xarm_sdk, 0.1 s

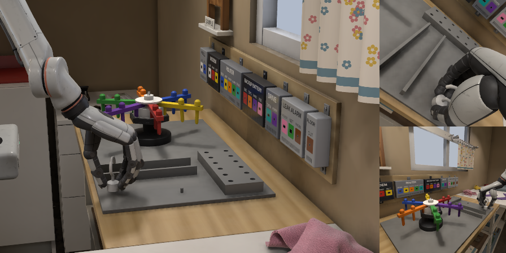R 406 -355 46, 0 0 -100, 100 6 0, 21, tips 21 44 176, 30 85 178, 6 88 178, -17 81 173, -39 84 155. Base. Camera 243 -1760 583, 23 93 -28, 97 -24 0
arm.set_servo_cartesian([406.4, -355.4, 45.7, -179.8, 0.0, 93.2])
arm.set_gripper_position(132)
arm.move_thumb(21.0, 43.8, 176.4)
arm.move_index(30.2, 85.0, 177.6)
arm.move_middle(5.7, 87.7, 177.8)
arm.move_ring(-17.5, 81.0, 172.9)
arm.move_little(-39.1, 84.0, 155.2)
base.move(0.0, 0.0, 0.0)

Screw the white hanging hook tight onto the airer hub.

arm.set_servo_cartesian([406.7, -354.9, 68.7, -179.8, -0.2, 93.3])
arm.set_gripper_position(41)
arm.move_thumb(22.4, 54.2, 173.4)
arm.move_index(29.7, 78.6, 175.7)
arm.move_middle(5.9, 83.8, 176.2)
arm.move_ring(-17.4, 81.1, 172.8)
arm.move_little(-39.1, 84.2, 155.2)
